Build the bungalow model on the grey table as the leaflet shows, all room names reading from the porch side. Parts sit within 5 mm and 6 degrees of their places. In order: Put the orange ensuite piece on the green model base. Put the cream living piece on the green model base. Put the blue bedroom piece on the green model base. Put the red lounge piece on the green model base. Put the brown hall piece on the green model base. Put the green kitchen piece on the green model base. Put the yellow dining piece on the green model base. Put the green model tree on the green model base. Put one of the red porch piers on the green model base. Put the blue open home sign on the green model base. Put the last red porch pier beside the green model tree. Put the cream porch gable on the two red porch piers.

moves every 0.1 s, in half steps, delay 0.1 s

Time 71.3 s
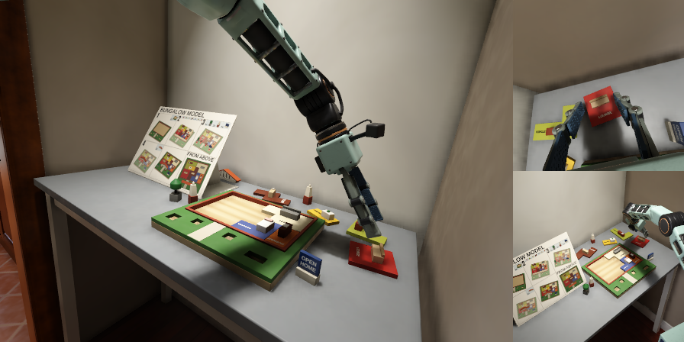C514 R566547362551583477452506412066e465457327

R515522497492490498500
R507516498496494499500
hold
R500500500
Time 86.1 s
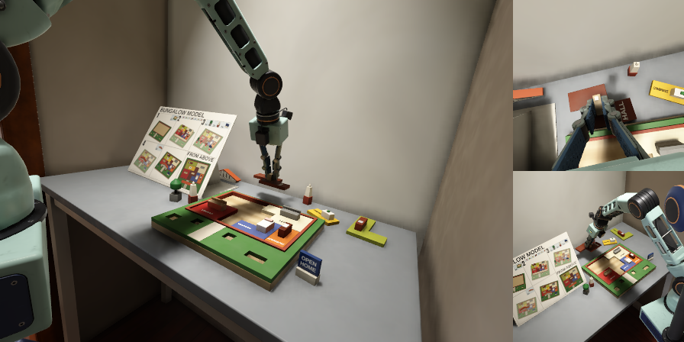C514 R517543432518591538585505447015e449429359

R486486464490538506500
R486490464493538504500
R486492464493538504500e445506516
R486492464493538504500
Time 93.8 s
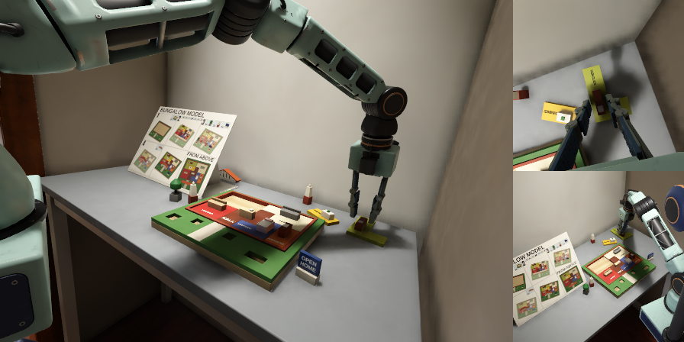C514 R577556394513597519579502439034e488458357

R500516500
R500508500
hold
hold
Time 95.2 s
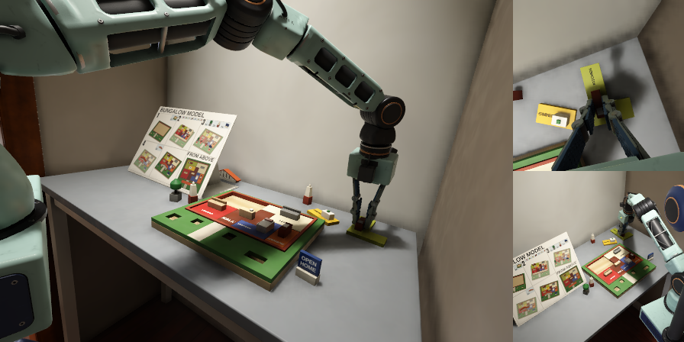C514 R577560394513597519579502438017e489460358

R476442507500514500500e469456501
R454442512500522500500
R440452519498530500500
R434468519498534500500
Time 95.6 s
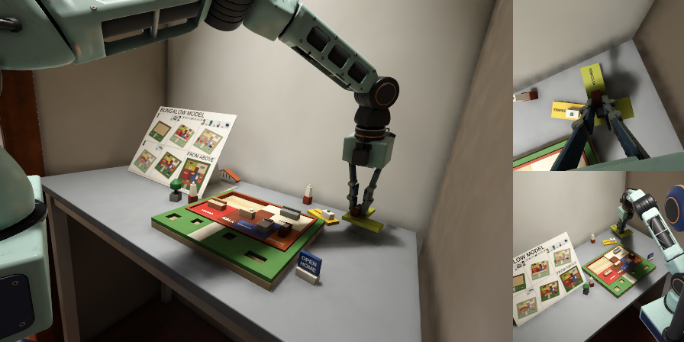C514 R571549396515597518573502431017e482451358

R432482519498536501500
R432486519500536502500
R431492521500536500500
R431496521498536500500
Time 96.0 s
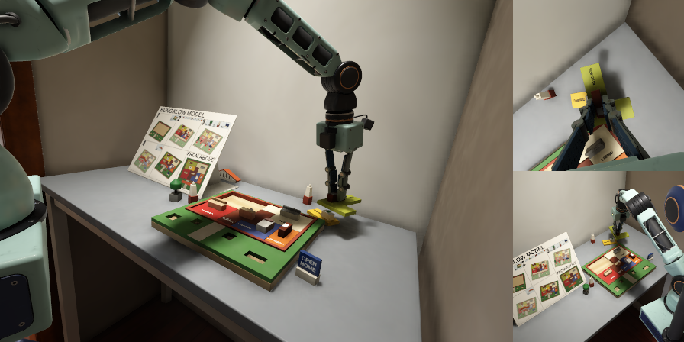C514 R556544400519597513552502415017e466443364

R431498521498536500500
R431498521500536500500
R431500521500534502500
R431500521498534501500
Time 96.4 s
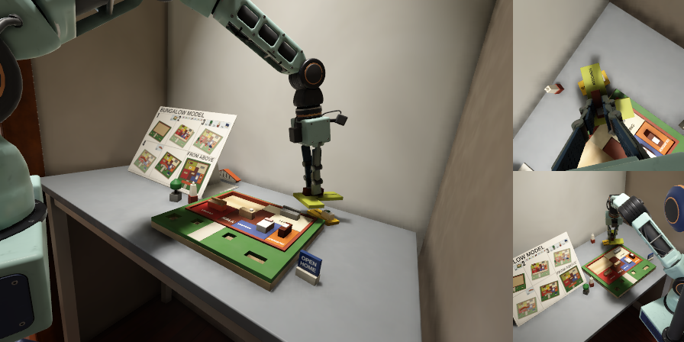C514 R541543404522597508527501404017e451440369

R431500521498536500500
R429500520500536500500
R429500520500536500500
R431500521500536502500
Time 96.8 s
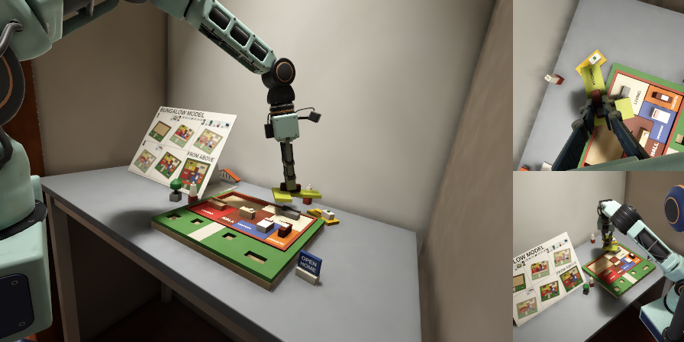C514 R526543408523597501500501400017e436441374

R431502521500536502500e450512511
R431504521500536500500e451512509
R432506519500536500500
R432510519500534500500
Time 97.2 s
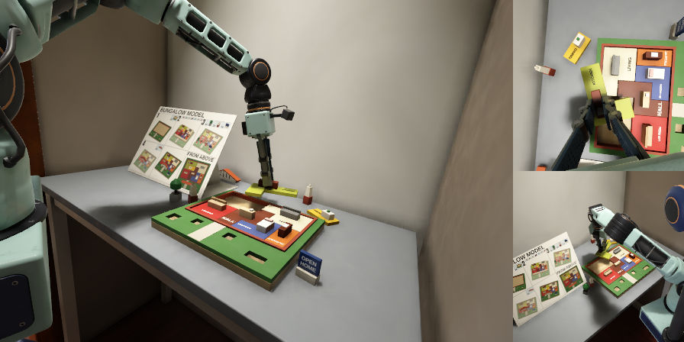C514 R510544413522597495473501404017e424444376

R436516520500532502500
R445522516500528502500
R462526512500520500500
R480526507500512500500
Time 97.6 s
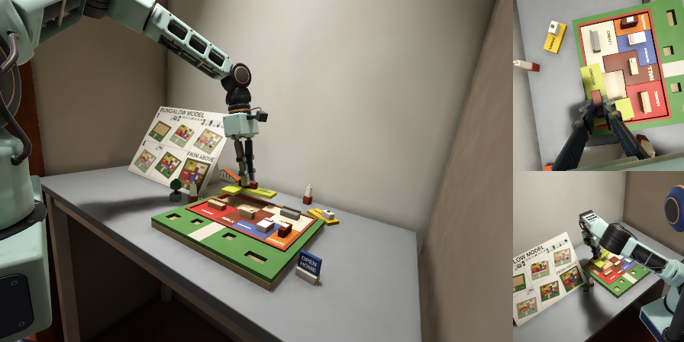C514 R497547417519598489450500413017e415448378

R491516502
R498506500
hold
hold
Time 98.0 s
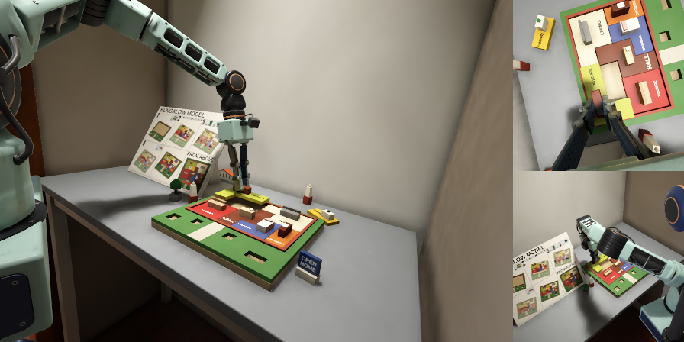C514 R494551417519597488446500416017e413451380

R500502500
R500506500501500502500
R500510500
R500510500
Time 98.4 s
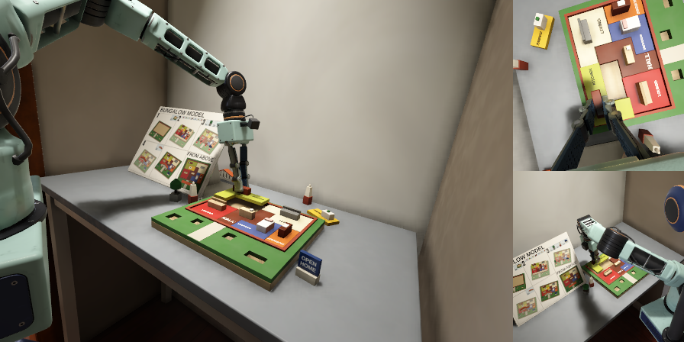C514 R494552417518598489446500416017e413451380

R500510500
R500508500
R500508500
R500510500
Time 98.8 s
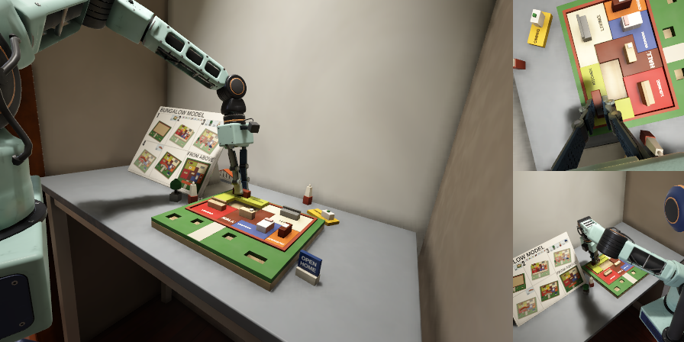C514 R494554417518598489446500416017e414452380

R500510502
R500510502
R500508502500500500510
R500504500500500500509
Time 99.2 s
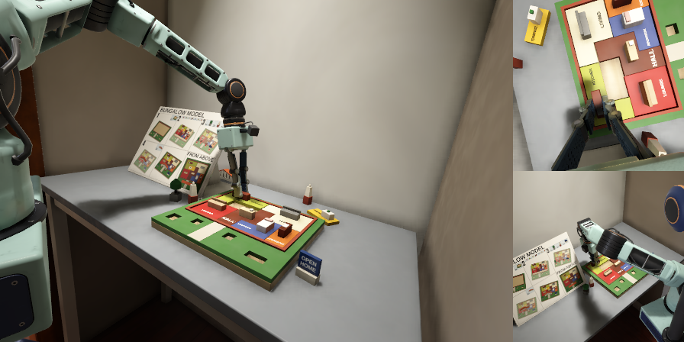C514 R494556418518598489446500416017e414453381

hold
hold
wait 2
R500480500
R504458499
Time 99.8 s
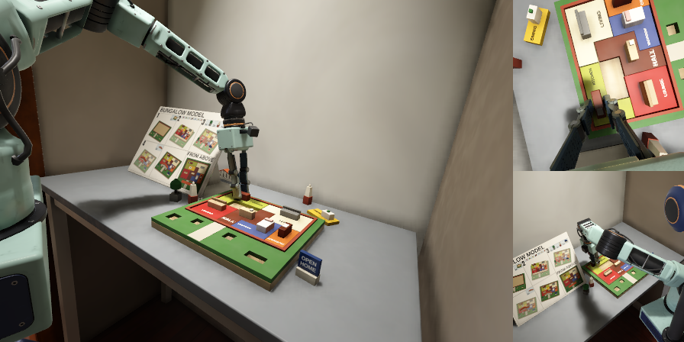C514 R494557418518598489446500416026e414453381

R528446494509506496500
R559450487516512494510
R585468481522516495500
R599484481527520498500
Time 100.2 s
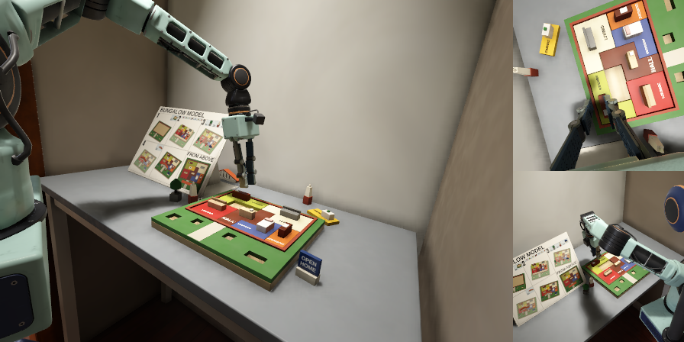C514 R500546416520598494442507419029e416448378

R606496478530522505500
R604500478528520511500
R606500478525520516500
R602502479522520522500
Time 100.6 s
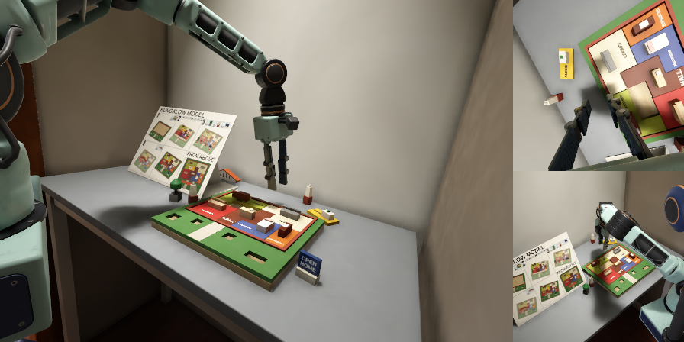C514 R522545412517598511430520432036e434444376

R604506480514522526500
R602510479510522529500
R591520481502518527500
R578526482499516522500
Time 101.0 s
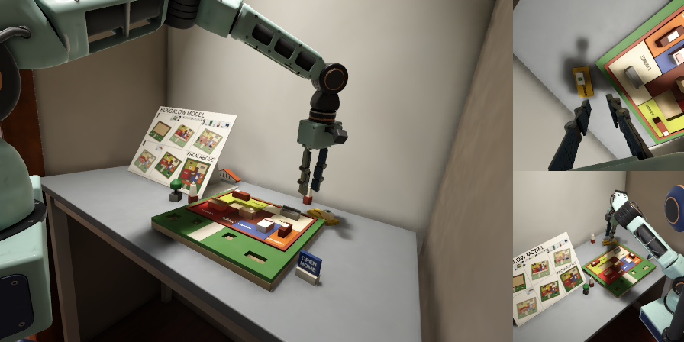C514 R545545408500598520417512446036e463452373

R550532487499512514500
R524532493499506506500
R508518500
R502506500
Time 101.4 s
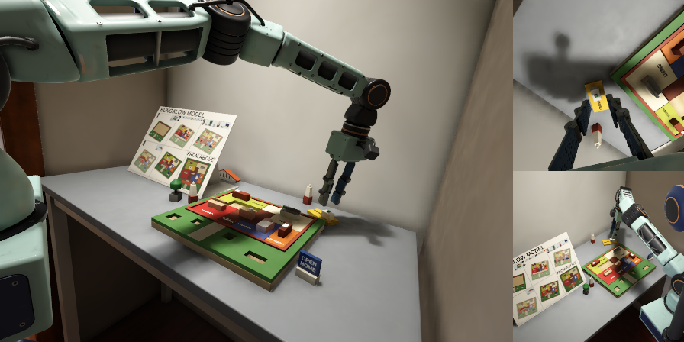C514 R557551405490598519412500453036e481466368

hold
hold
R502512500502500500500
R504522501
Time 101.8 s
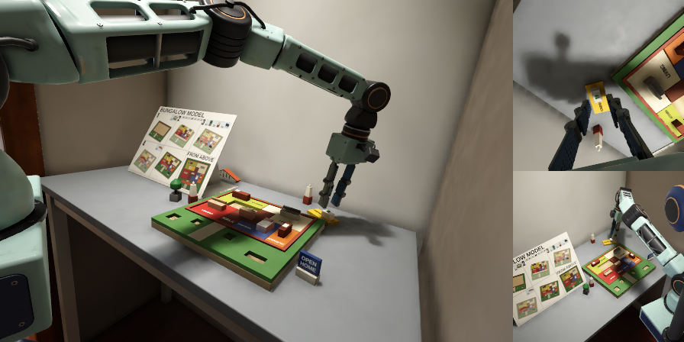C514 R557552405490598519412500453036e481466368

R504530501502500500500
R500530500
R500526500
R500520502
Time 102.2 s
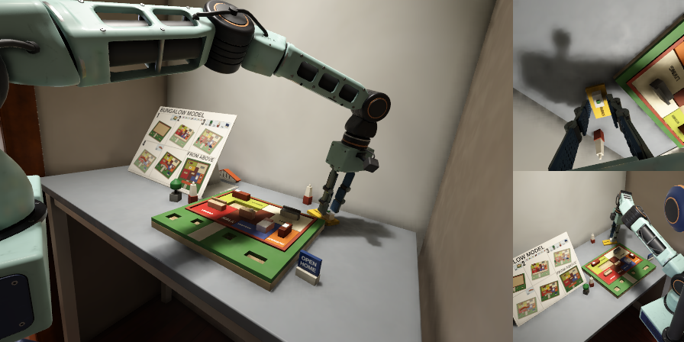C514 R558558405490597520412500453036e483469368

R500512500
hold
hold
R500500500500500500464
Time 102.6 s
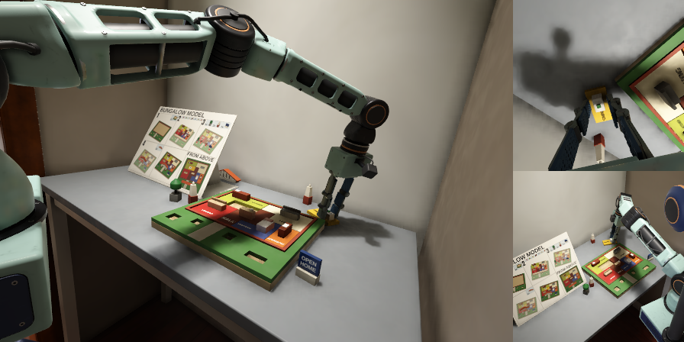C514 R558561405490597520412501453036e483470368

hold
hold
hold
hold
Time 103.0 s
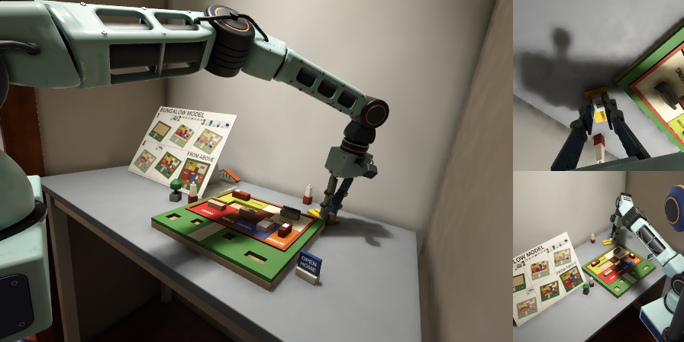C514 R558561405490597520412501453020e483470368

hold
hold
hold
R498478500
R498454501500496498500
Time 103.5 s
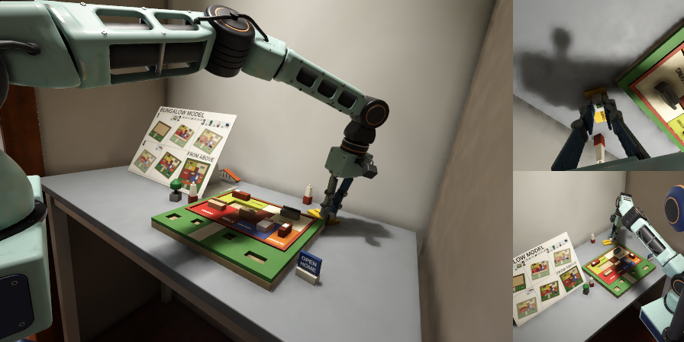C514 R558560405490597520412500453019e483470368

R492434500501486494500
R485428501504478493500
R480436499504470491500
R477452501503466488500
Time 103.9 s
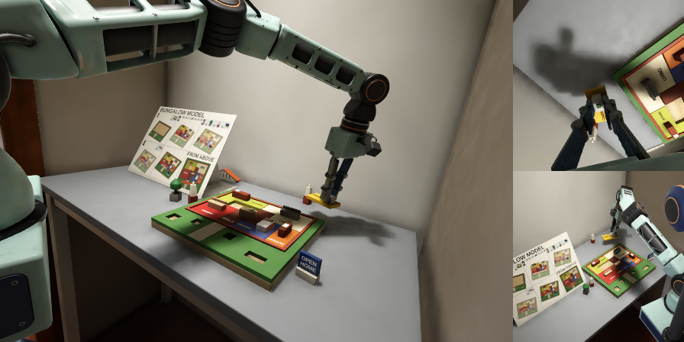C514 R556546405492597522418506443019e479461368

R477466501503464488500
R477472501503464486500
R477476501501466486500
R477478501501466488500
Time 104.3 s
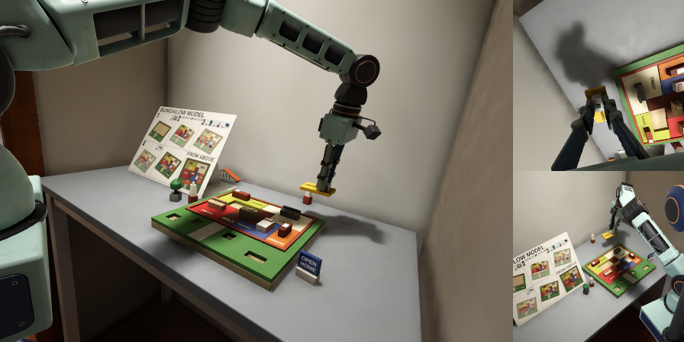C514 R550539405496597523437516424019e471452368

R479484501499464487500
R477486501499464487500
R477486501499464485500
R477488501499466487500
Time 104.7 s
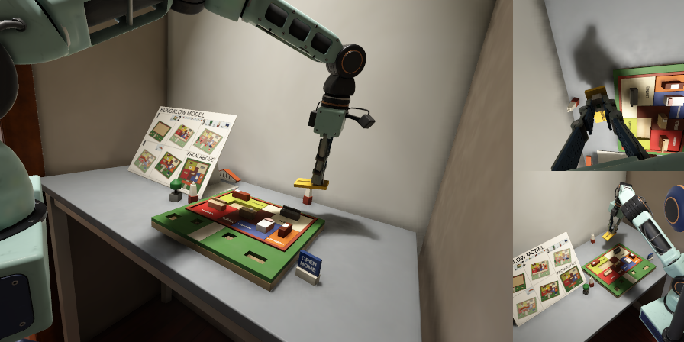C514 R545535405501597522462521410019e464445367

R478492499497466487500
R477492501497464487500
R475492500497464487500
R477492501495466486500
